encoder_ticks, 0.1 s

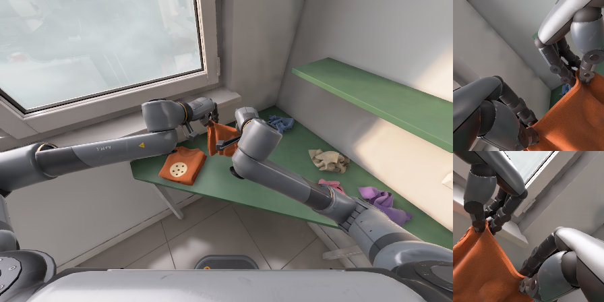R joints 30 32 -48 132 -8 -91 56, 529 -51 1043, 43 -3 -90, 90 9 42, 0, tips 16 38 124, 24 53 125, 6 55 126, -13 47 121. L joints 52 71 -62 130 25 -39 58, 567 50 1046, 38 -21 -90, -70 57 -43, 0, tips 16 -36 124, 24 -53 126, 6 -53 126, -13 -48 121. Torso joints 657. Base. Head 0 50. Camera 127 0 1407, 64 0 -77, 0 -100 0
2390,2417,1507,3549,1952,1011,2691,0,16,38,124,24,53,125,6,55,126,-13,47,121,2640,2856,1341,3525,2331,1607,2708,0,16,-36,124,24,-53,126,6,-53,126,-13,-48,121,657,0,0,2048,2049,2622

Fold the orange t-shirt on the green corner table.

2414,2395,1478,3524,1929,1016,2698,0,21,68,110,23,36,116,6,43,120,-12,47,121,2603,2893,1361,3528,2297,1648,2720,0,21,-66,110,22,-32,116,6,-42,120,-13,-48,121,657,0,0,2048,2049,2622
